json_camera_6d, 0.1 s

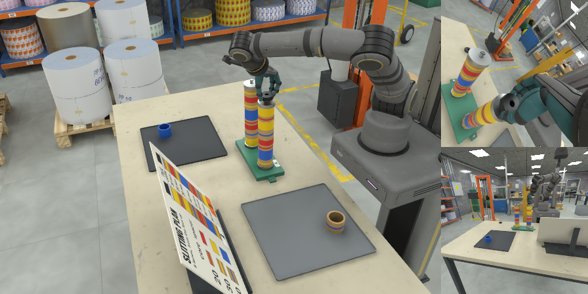R 139 -159 1175, 5 80 59, 76 -42 50, 33, tips 12 15 104, 18 61 105, 4 61 105. Base. Camera 1646, -5 -81 -59
{"arm": {"position": [0.139, -0.159, 1.175], "rotation": [-0.650, -0.424, 0.631, 0.758, -0.419, 0.499], "gripper": 0.033, "thumb": [0.012, 0.015, 0.104], "index": [0.018, 0.061, 0.105], "middle": [0.004, 0.061, 0.105]}, "base": [0.000, 0.000, 0.000]}

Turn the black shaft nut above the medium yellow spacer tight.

{"arm": {"position": [0.139, -0.159, 1.176], "rotation": [-0.470, -0.499, 0.728, 0.881, -0.316, 0.352], "gripper": 0.021, "thumb": [0.013, 0.014, 0.104], "index": [0.018, 0.062, 0.105], "middle": [0.004, 0.061, 0.105]}, "base": [0.000, 0.000, 0.000]}
